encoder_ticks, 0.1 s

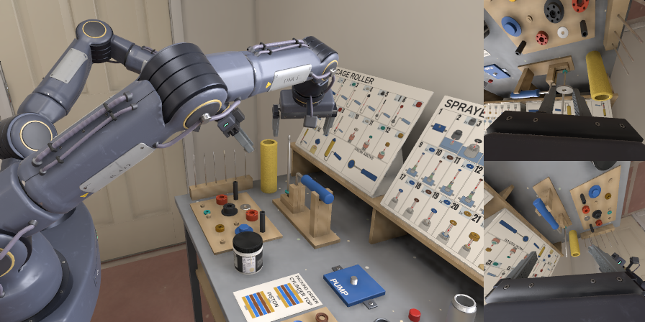R joints -4 58 29 46 -17 65 -50, 676 10 1127, 20 54 -82, -94 35 0, 110. L joints 35 44 41 90 -58 30 8, 632 241 1012, 54 -21 -81, 36 93 -1, 33. Torso joints 590. Base. Camera 245 -736 1424, 32 86 -40, 93 -36 -3
2005,2707,2373,2567,1859,2784,1480,110,2442,2545,2510,3073,1388,2386,2137,33,590,0,0,2048

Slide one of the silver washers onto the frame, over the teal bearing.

2005,2707,2373,2567,1859,2785,1480,110,2393,2566,2535,2968,1425,2471,2100,27,590,0,0,2048
